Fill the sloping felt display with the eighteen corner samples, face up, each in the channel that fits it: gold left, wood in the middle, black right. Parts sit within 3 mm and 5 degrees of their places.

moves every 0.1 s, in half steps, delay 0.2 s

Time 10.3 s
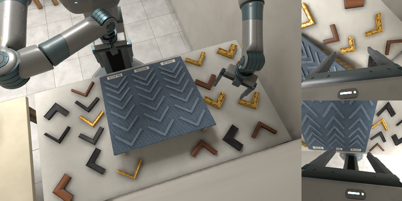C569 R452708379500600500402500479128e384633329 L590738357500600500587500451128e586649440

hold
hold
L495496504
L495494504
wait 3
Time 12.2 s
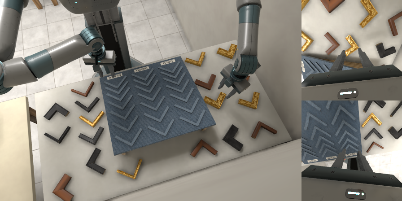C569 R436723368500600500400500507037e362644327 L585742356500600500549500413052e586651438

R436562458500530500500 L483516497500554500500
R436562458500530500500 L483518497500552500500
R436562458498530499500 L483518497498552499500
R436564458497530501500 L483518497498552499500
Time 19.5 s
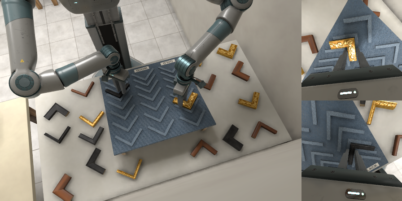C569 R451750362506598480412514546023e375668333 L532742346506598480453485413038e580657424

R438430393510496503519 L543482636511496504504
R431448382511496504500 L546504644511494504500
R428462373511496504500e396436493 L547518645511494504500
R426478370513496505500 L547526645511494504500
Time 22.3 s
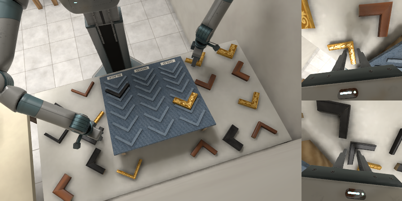C569 R419771304500600500409500542042e347667334 L557771419499600501463500407042e588644472

R497498501500500500463 L497498501500500500469
hold
R499494502 L497496501
R499472502 L497478501
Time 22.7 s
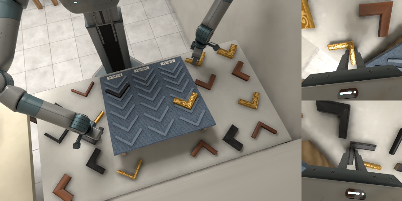C569 R419771304500600500409500542023e348667334 L557771419499600501463500407023e588644472

R499444502 L497458501
R502408505 L497428501
R503384511498500499500e481430485 L496408500
R510368519 L485398485498502499500
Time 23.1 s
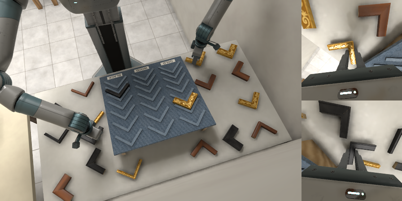C569 R419764304500600500409500542023e346663333 L557766419499600500463500407023e588642475

R517364530498500499500 L474400469497502498500
R531372547497502498500 L457414446493504496500
R541384562494502499500 L446428429490504497500
R557406579492504498500 L436446417489506496500
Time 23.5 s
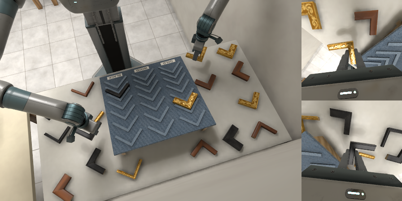C569 R422744308501600498409502542023e343651331 L554751415500600499463499407023e588636478

R567428594490502497500 L432458412489506496500
R574456605489504496500 L428468407489508496500e506548414
R578482612489504496500 L427476405487508495500e502548401
R579504613489504496500 L425484404487508495500
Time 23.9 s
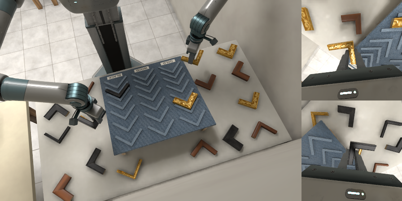C569 R432732321502600493410505543023e347646329 L544744402502600493460495409023e588642470

R580522611489504496500 L425490404487508495500
R579540610490504494500 L425498404487506495500
R576552606488504493500 L427506405487506495500
R567564597490502494500 L435520416489506496500
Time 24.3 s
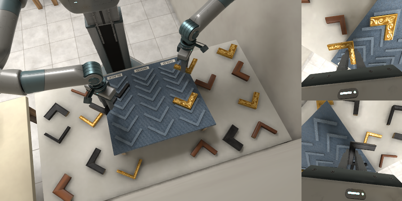C569 R444734338504599486411509545023e361650328 L533742387504599486455490411023e588650453

R558572585490502494500 L443532430490506497500
R541572557 L463540452e479540438
R525564530 L480540470e486526460
R509544509 L492528486
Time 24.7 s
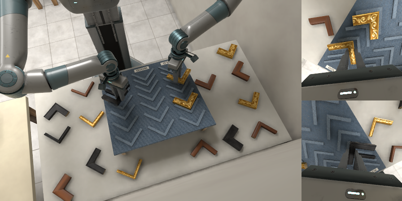C569 R454745351506598481412514545023e374660331 L525747375506598481453486413023e584658439

R501524503
L497504501498500499500
hold
hold
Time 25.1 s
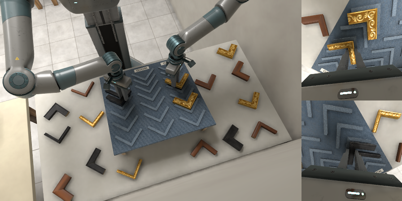C569 R456750352507598480412515546023e376664332 L524750373506598480452485413023e584660437

hold
R499506502499500502500 L497506501
R500512500 L497514498
R500518500 L497520498
R499518497499500502510 L497520498500498500510
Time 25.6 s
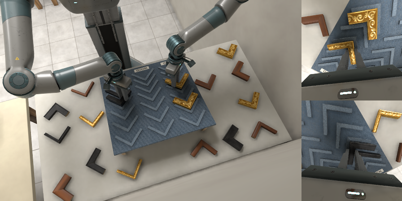C569 R456751352506598480412515545023e376665332 L524751373506598480452485413023e583660437

R498514499500500500505 L498514499500498500505
hold
hold
R497494501 L497494501
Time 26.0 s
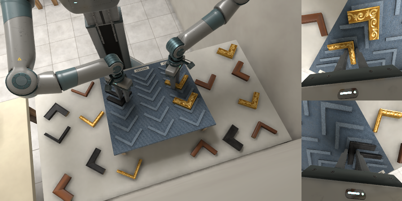C569 R456754352505598480412514545028e377666333 L524754372506598480453485413028e583662436

R495472502 L499470506
R488446500e493460487 L506444515
R464428487502500501500 L532426534503500499500
R434424470503500502500 L560424556506500501500
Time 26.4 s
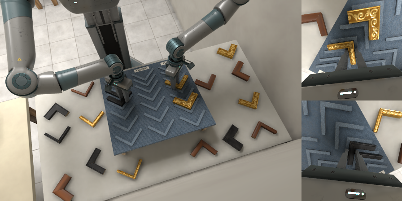C569 R456752351506598480412514546028e376664332 L524752372506598480453485413028e583660437

R405436449506500501500 L587438574508500502500
R385456439508500502504 L603456587508500502529
R376476431510500503500 L613476593508498502500
R371490428510498503500 L617490595508498502500
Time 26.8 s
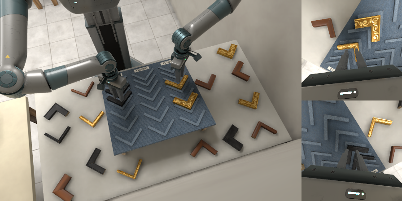C569 R446742346505598482412513546028e363655329 L533742381505598483453487413028e588650452

R372502426510500503500 L619502596510498503500
R372510426508500502500 L619510598510498503500
R372516426508500502500e382482528 L620514596508498502500
R371520428508500502500e391482531 L619518596508498502500
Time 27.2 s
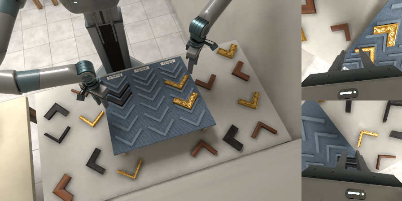C569 R427740335504599487412510546032e341651331 L551741395504599487454490412057e588639473

R371522428508500502500 L619520596508498502500
R371526428508500502500 L618524597508498502500e484464566
R373530427508498502500 L618528597508498502500
R375534428508498502500 L617532595508498502500
